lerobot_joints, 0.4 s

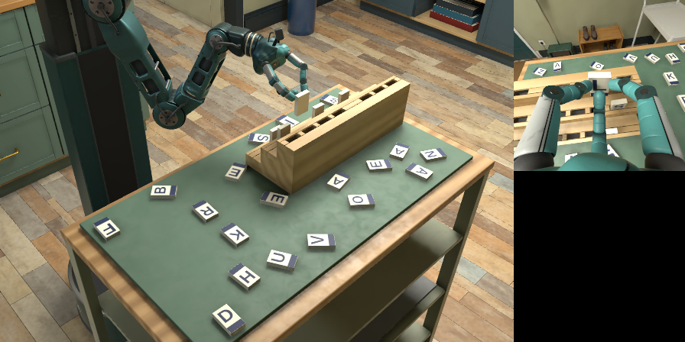R joints -48 15 138 -18 -68 142, 483 260 1061, 86 -1 -50, -29 -82 -49, 15, tips 0 -21 153, 22 13 154, -1 0 143. Torso joints 610. Base. Camera 1337 -547 1776, -60 49 -63, 63 78 0
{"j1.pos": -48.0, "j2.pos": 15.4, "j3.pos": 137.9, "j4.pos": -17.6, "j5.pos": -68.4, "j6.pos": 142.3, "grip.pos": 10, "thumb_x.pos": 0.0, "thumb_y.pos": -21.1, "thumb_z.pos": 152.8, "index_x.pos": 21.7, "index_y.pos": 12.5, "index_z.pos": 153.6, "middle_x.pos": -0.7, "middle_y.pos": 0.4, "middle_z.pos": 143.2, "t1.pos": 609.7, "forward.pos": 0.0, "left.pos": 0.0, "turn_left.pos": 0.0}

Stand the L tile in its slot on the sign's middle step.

{"j1.pos": -56.5, "j2.pos": 8.2, "j3.pos": 126.2, "j4.pos": -25.4, "j5.pos": -49.1, "j6.pos": 146.5, "grip.pos": 0, "thumb_x.pos": 0.0, "thumb_y.pos": -3.2, "thumb_z.pos": 144.4, "index_x.pos": -1.4, "index_y.pos": -1.0, "index_z.pos": 140.6, "middle_x.pos": -1.0, "middle_y.pos": 0.7, "middle_z.pos": 143.6, "t1.pos": 609.7, "forward.pos": -0.2, "left.pos": 0.0, "turn_left.pos": 0.0}
